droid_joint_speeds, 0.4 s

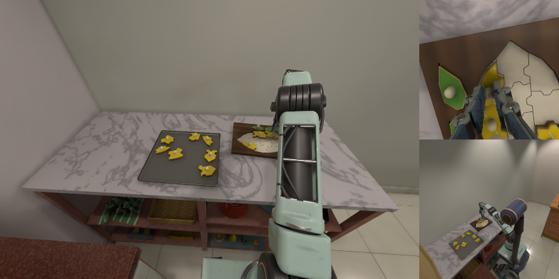R joints 6 54 -18 53 15 75 70, 667 -161 60, 0 -1 -100, -100 1 0, 16. Torso joints 300. Base. Camera 3 140 583, 74 5 -67, 6 -100 0

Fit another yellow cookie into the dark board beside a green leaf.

[0.00, 0.02, 0.00, 0.02, 0.00, -0.04, 0.00, 0.90, 0.000, 0.000, 0.000, 0.000]
